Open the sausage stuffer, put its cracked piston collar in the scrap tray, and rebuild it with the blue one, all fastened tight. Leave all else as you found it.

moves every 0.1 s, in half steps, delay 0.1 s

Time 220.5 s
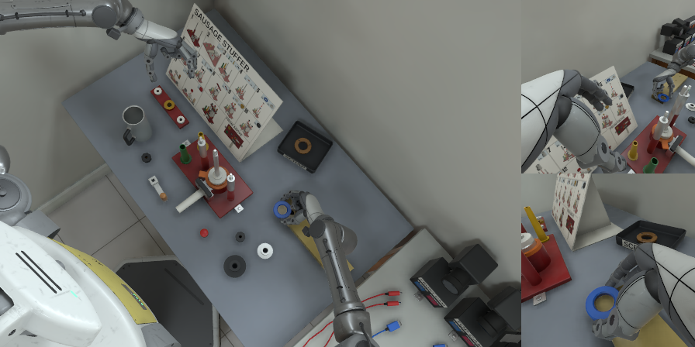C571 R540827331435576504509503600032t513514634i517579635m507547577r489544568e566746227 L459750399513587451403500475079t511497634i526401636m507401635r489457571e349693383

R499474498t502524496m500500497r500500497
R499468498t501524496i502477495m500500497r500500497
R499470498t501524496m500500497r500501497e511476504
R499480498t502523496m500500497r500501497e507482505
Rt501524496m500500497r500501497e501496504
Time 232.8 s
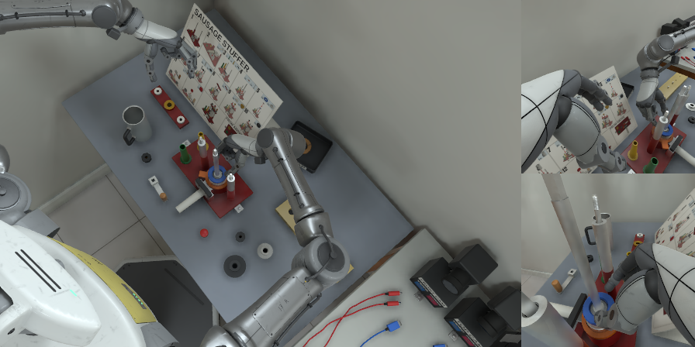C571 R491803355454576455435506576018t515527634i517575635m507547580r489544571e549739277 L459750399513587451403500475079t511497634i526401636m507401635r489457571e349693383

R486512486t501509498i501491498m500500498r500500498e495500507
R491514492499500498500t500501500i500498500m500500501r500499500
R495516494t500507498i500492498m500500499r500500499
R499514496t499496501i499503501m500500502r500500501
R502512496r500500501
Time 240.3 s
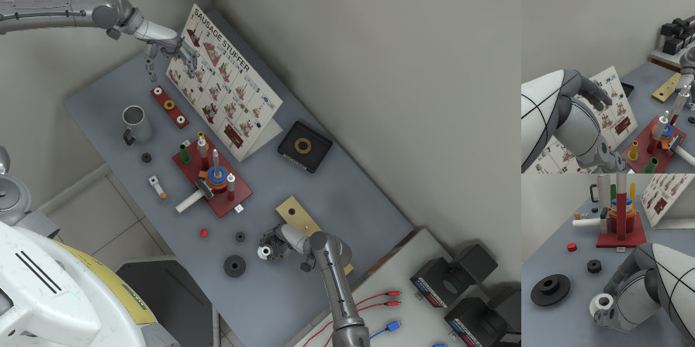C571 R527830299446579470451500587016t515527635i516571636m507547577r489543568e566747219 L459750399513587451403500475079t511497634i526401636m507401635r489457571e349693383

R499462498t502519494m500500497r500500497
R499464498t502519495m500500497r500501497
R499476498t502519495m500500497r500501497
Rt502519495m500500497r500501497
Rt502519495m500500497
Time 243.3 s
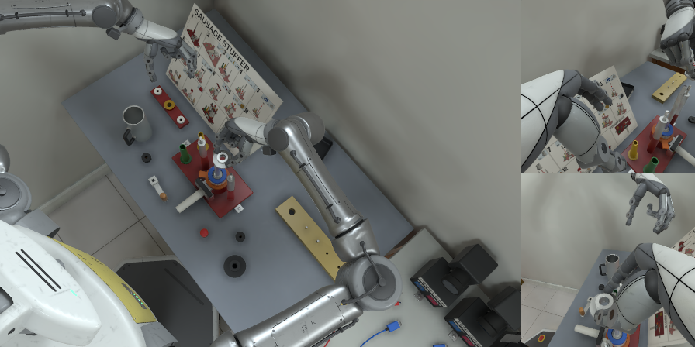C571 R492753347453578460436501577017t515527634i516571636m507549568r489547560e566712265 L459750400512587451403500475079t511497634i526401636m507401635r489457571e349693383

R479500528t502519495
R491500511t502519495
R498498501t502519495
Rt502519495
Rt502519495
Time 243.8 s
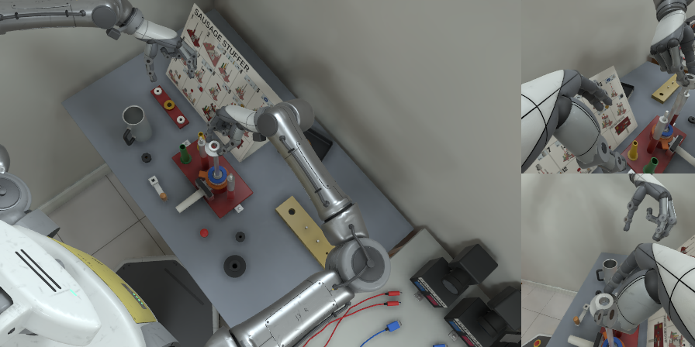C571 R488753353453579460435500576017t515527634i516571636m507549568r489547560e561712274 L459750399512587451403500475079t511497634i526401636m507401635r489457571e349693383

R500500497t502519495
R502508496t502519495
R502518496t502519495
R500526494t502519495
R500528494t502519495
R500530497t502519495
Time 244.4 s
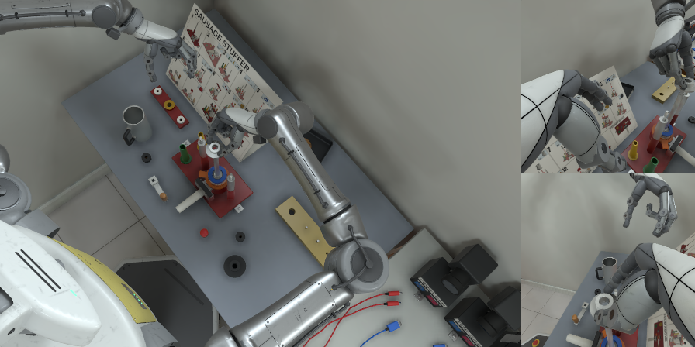C571 R488757353453579460435500576017t515527634i516571636m507549568r489547560e561714273 L459750400513587451403500475079t511497634i526401636m507401635r489457571e349693383

R500530497t502519495
R500532497t502519495
R502534496t502519495
R500544494t502519495e491522505
R499558496t502519495e488526508
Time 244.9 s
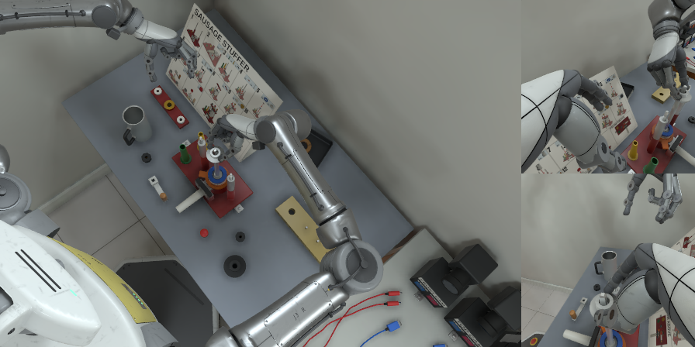C571 R489766353453579460435500576017t515527634i516571636m507549568r489547560e560720273 L459750400513587451403500475079t511497634i526401636m507401635r489457571e349693383

R499566498502500499500t502519495e484538506
R500570497t502519495e483544504
R502570496t502519495e481542506
R500572497t502519495e480542504
R500566497t502519495e478540505
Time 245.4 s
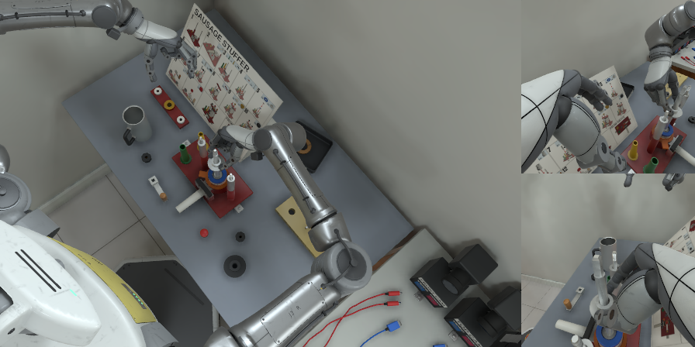C571 R489784353453579460435500576017t515527634i516571636m507549568r489547560e557729273 L459750400513587451403500475079t511497634i526401636m507401635r489457571e349693383

R500560497t502519495e480536507
R500552497t502519495e481530506
R500544497t502519495e482526507
R499530496t502519495
R500520497t502519495
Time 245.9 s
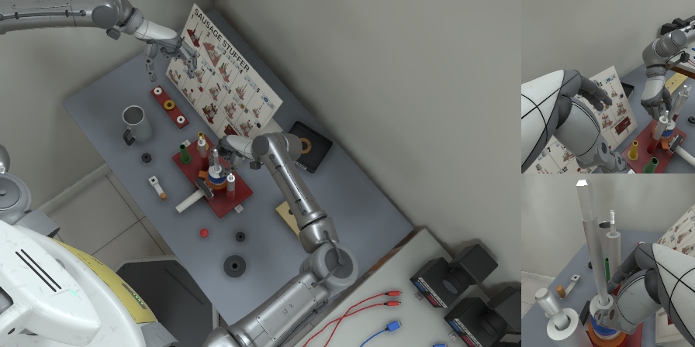C571 R489800353453579460435500576017t515527634i516571636m507549568r489547560e552738274 L459750400513587451403500475079t511497634i526401636m507401635r489457571e349693383

R500516497t502519495
R500516497t502519495
R500516497t502519495
R500514497t502519495
Rt501514497i502488496m500500502r500499502
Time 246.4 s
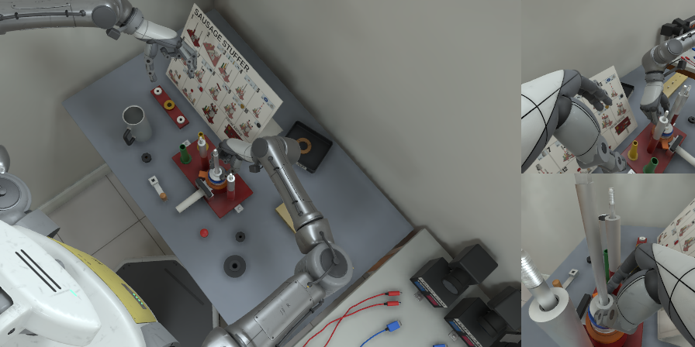C571 R489805353453579460435500576017t515527634i516571636m507549568r489547560e550741274 L459750400513587451403500475079t511497634i526401636m507401635r489457571e349693383

R500502497t500504499i501499499m500498507r500499506
Rt499497500i500506500m500498511r500497510
Rt500496500i500507500
Rt499495500r500499505
Rt499495500m499500502r500500502
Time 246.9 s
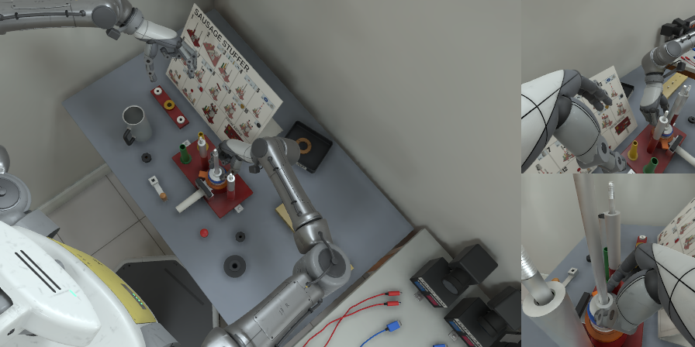C571 R489806353453579460435500576018t515527634i516576636m507546577r489544569e550742274 L459750399513587451403500475079t511497634i526401636m507401635r489457571e349693383

Rt499495500m499500502
Rt499495500
R502498496
R502494496t499496501
R502492496i500499500
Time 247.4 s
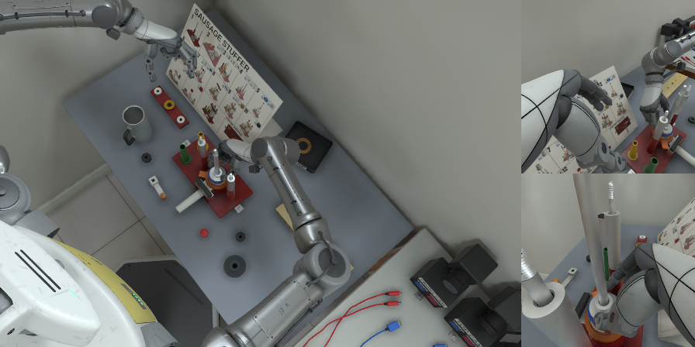C571 R489806353453579460435500576025t514521634i517579636m506547580r489544571e550741274 L459750399513587451403500475079t511497634i526401636m507401635r489457571e349693383

R500490497t500501500
R503486500
R510482505t501503500
R515476508
R516474510
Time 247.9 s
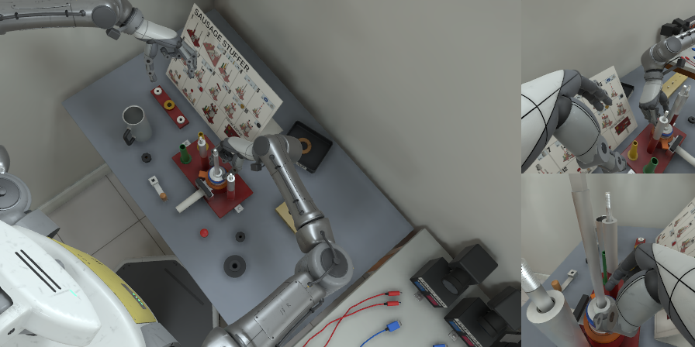C571 R490803354453579460435500576023t514523634i517578636m506547580r489544571e551740274 L459750399513587451403500475079t511497634i526401636m507401635r489457571e349693383

R513474510
R511478507
R507486502
hold
hold
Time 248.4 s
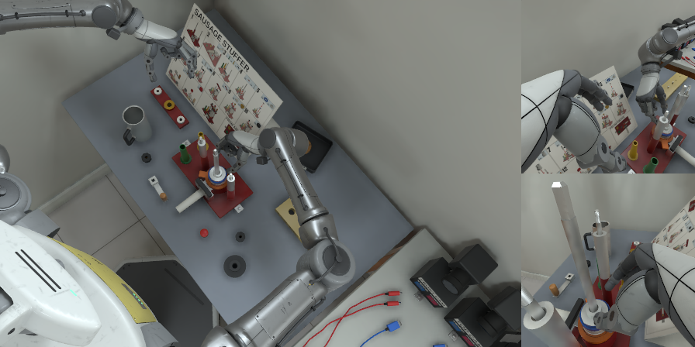C571 R493798357453579460435500576023t514524634i517578636m506547580r489544571e551737276 L459750399513587451403500475079t511497634i526401636m507401635r489457571e349693383

hold
R510492505
R523486512
R538480505e501484510
R551480489e513484497
R560484459e531488468
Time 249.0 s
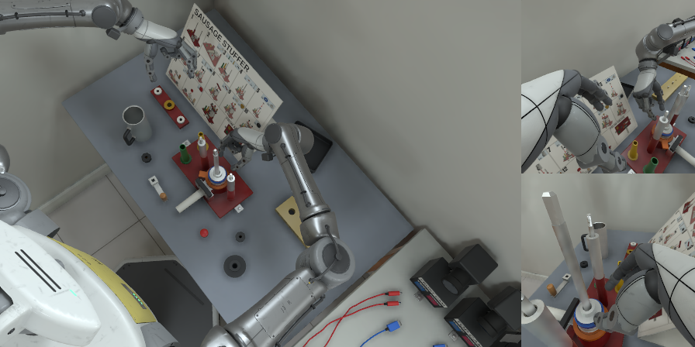C571 R497796358453579460435500576023t514524634i517578636m506547580r489544571e551736277 L459750400513587451403500475079t511497634i526401636m507401635r489457571e349693383

R564490433e543494442
R568494416e548494427
R570496412500504500500e548494417
R566500417503514495500e549488406
R562504424504524489500
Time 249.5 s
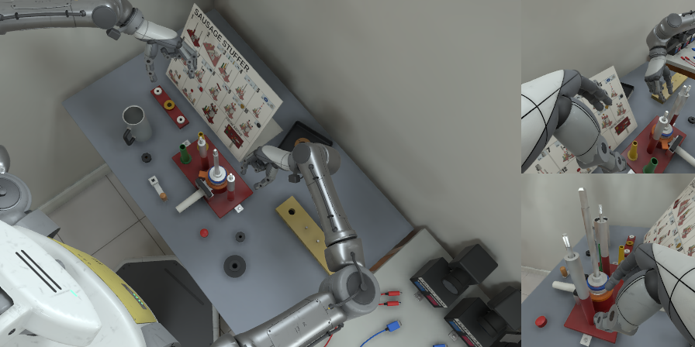C571 R515794342453580461436500577023t514524634i517578636m506547580r489544571e563733259 L459750399513587451403500475079t511497634i526401636m507401635r489457571e349693383

R554508433505530488500
R546510446507532486500
R540510451508532485500
R536510456508532485500
R530510461507528486500
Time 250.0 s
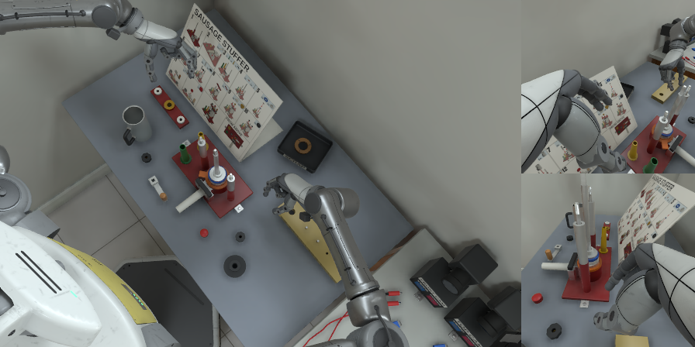C571 R529796327455587479459501591023t514524634i517578636m506547580r489544571e573727232 L459750399513587451403500475079t511497634i526401636m507401635r489457571e349693383

R521506469505522490500
R511502482503514495500e503490476
Re502494496
R499500498
hold
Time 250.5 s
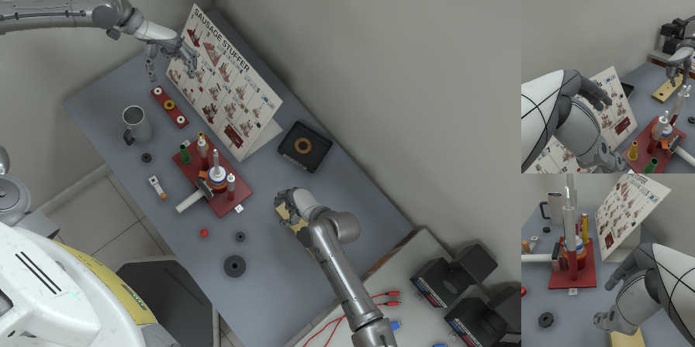C571 R534798321459591489475500597023t514524634i517578636m506547580r489544571e575723221 L459750399513587452403500475079t511497634i526401636m507401635r489457571e349693383

hold
hold
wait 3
R497494497 L500494497
R497484497e500488503 L500484497e505490503
R500470497e500474506 L500470497e505476503
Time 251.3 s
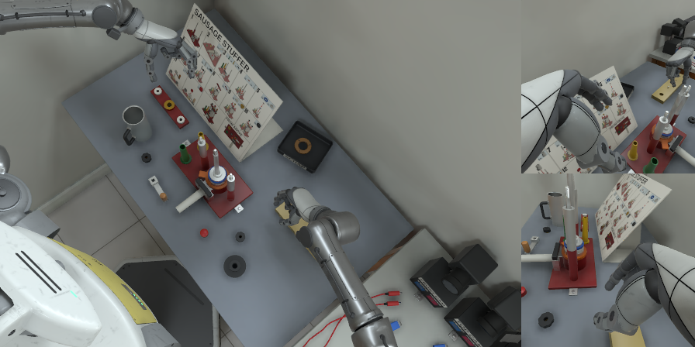C571 R534798321459591489475500597023t514524634i517578636m506547580r489544571e575723221 L459750399512587451403500475079t511497634i526401636m507401635r489457571e349693383

R500458497e500462506 L497458497e505464503
R500448497e500456503 L497448497e504458502
R499444498e500452503 L500444497e505456503
R499448498e501454504 L500448497e505456503
R499458498e500460506 L500458497e505462503
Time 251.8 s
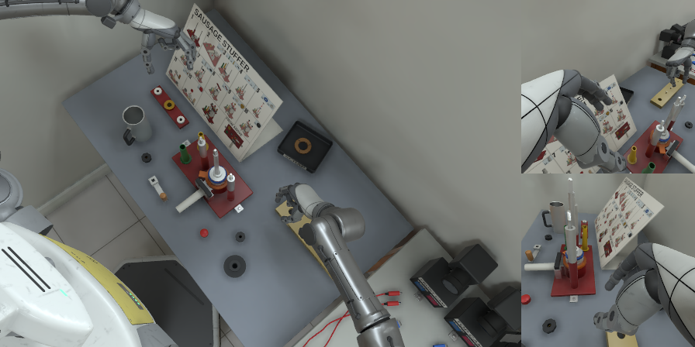C571 R534787321459591489475500597023t514524634i517578636m506547580r489544571e575712220 L459739399513587452403500475079t511497634i526401636m507401635r489457571e349683383

R500458497e498462504 L499458498e505462503
R499454496e500458503 L499454498e505460503
R497456497e501460504 L499454496e505462503
R499464498e500466506 L499462496e505468503
R500462497e498466504 L499462498e505468503
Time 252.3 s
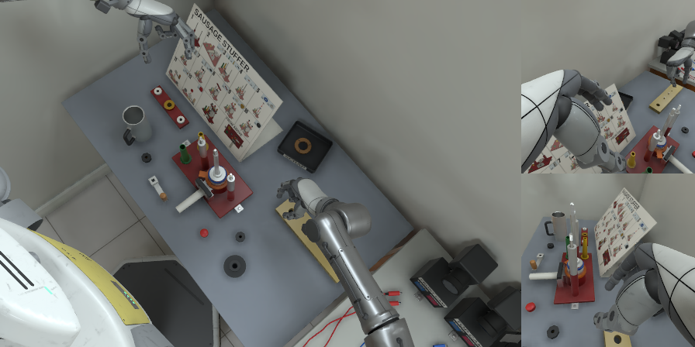C571 R534775321459591489475500597023t514524634i517578636m506547580r489544571e575701220 L459727399513587451403500475079t511497634i526401636m507401635r489457571e349671382

R500458497e498462504 L499458498e505462503
R499462498e498462507 L500462497e507462505
R499474498e498470507 L499472496e507470505
R497488497
L500496497
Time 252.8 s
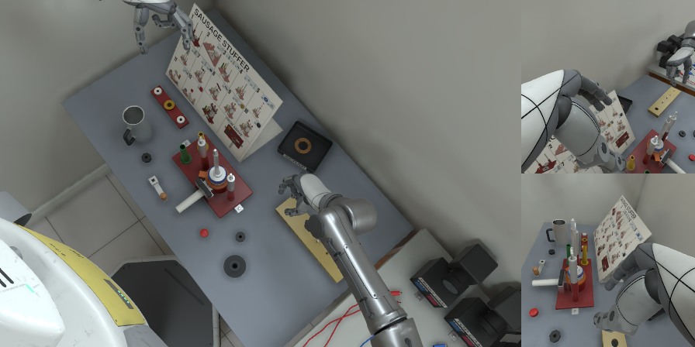C571 R534766321459591489475500597023t514524634i517578636m506547580r489544571e575691221 L459718399512587452403500475079t511497634i526401636m507401635r489457571e349661383

hold
hold
hold
B499500500
B490501500
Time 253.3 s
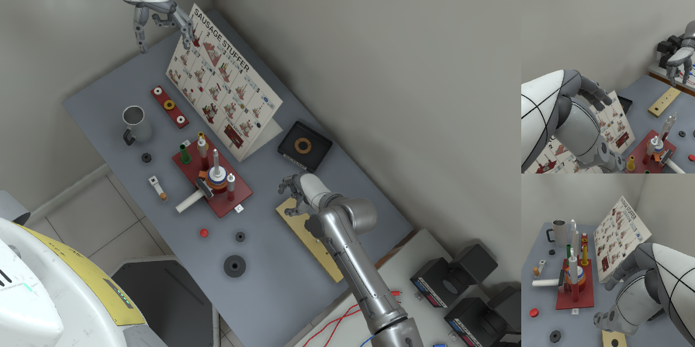C571 R534766321459591489475500597023t514524634i517578636m506547580r489544571e575691221 L459718400512587451403500475079t511497634i526401636m507401635r489457571e349661383

B475501500
B461502500
B455502500
B458503500
B469502500
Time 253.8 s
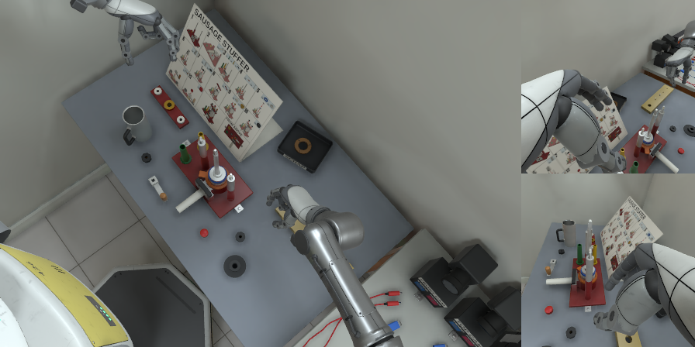C571 R524766311459591489475500597023t514524634i517578636m506547580r489544571e566690210 L449718389512587451403500476079t511497634i526401636m507401635r489457571e339660372

B486501500
hold
hold
hold
R494492490
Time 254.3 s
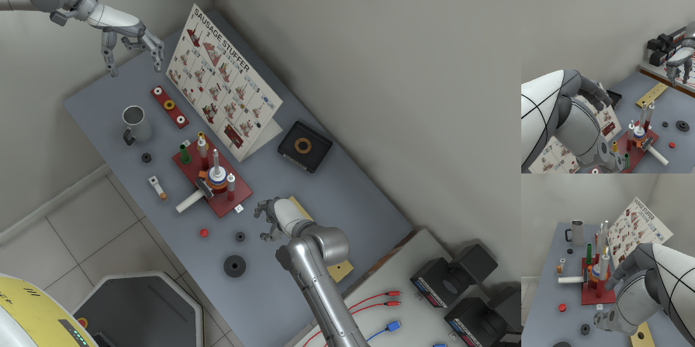C571 R519767306459591489475500597023t514524634i517578636m506547580r489544571e560691205 L445719385512586451403500475079t511497634i526401636m507401635r489457571e335661367

hold
hold
hold
hold
hold
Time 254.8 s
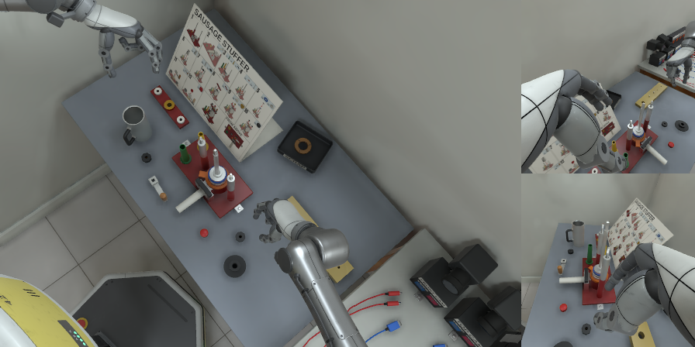C571 R518766304460591489475500597023t514524634i517578636m506547580r489544571e560691204 L443717383513587452403500475079t511497634i526401636m507401635r489456571e334661367

hold
R495508488t500499500i500501500 L493510495
R493526482500498503500 L487528498
R490548479498498507500 L483552504503500500500
R491568477496498508500t500499500 L479574510504500502500
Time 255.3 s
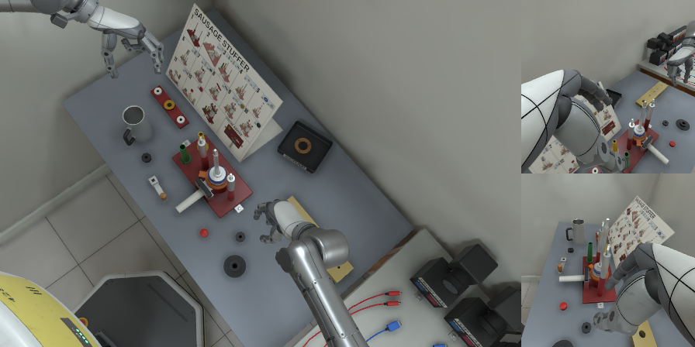C571 R518769304459590489474500597024t514523634i517579636m506547580r489544571e560692204 L443721384513587452403500475079t511497634i526401636m507401635r489457571e334662367

R490584469498496510500 L475592514504500502500
R489592465498496510500 L472600513
R486596462496496511500 L471602512504498502500e507544502
R485596460496494511500 L471600512506498500500e506542500
R486596462496496511500 L471600512506500500500e507552499
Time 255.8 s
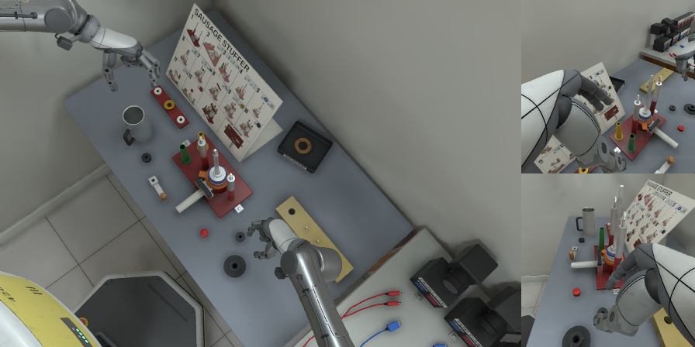C571 R515791296451586485471501596025t514522634i517579636m506547580r489544571e554707203 L437745388512588454403500475079t511497634i526401636m507401635r489456571e333672366

R487594463498496510500 L471602512504500502500e509556498
R489586465498496510500 L472602513507500502500e516556500
R491576471496496508500 L472600513
R492556478497498505500 L473592512504500502500
R494536484500498503500 L477582509504498502500
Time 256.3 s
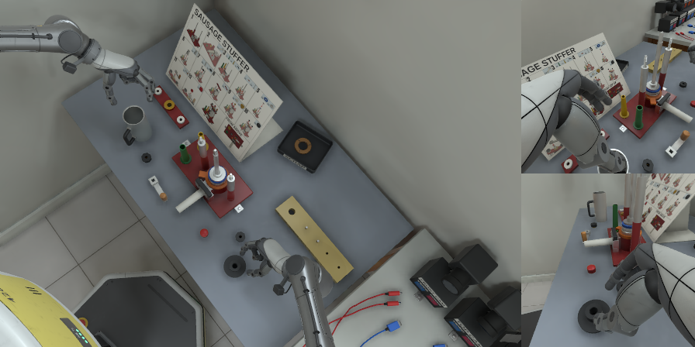C571 R511815287443580480467500594025t514522634i517579636m506547580r489544571e545724204 L429773392511590458403500475079t511497634i526401636m507401635r489457571e335686366

R498516491 L481560506
R499504496 L487538503503500500500
L494516502503500500500
L499504498
L500498497
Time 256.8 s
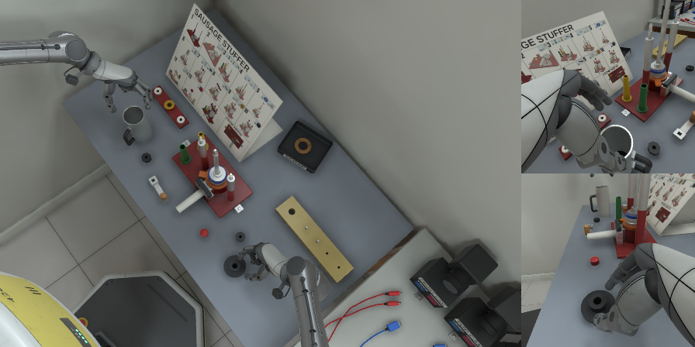C571 R510820285442579480466500594025t514522634i517579636m506547580r489544571e542727204 L425788394511591459403500475079t511497634i526401636m507401635r489457571e337696364

hold
L500500497
L500510497
R499500498 L499522496
R488506502 L499532496e520524502
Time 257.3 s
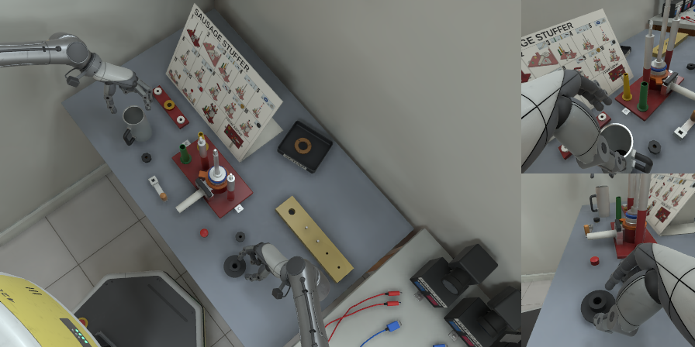C571 R510820285442579480466500594025t514522634i517579636m506547580r489544571e542727204 L425790394511591460403500475079t511497634i526401636m507401635r489457571e337697364

R477512504 L500538497
R470522505e489514518 L499538498
R471530503500500500500 L499536498
R481532503 L499530498
R493528498 L500526494
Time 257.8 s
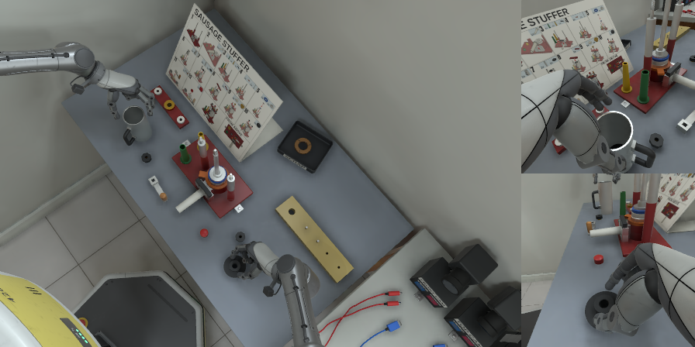C571 R505825287442579479466500594025t514522634i517579636m506547580r489544571e540730207 L425800394511591459403500475079t511497634i526401636m507401635r489457571e341704363

R499516498 L499514496
hold
L500498497
Rt500502500i499498500 Li500501500m500502500
Rt501505500i499495500 Lt501496500i500504500m500505500
Li500504500
